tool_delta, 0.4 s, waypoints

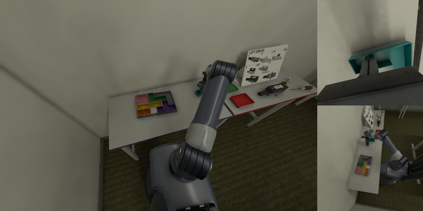R 375 690 626, 0 100 -1, 94 0 34, 2. Base. Camera 712, 0 82 57, 100 0 0

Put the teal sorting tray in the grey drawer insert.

R500499478500500500498 B500500500
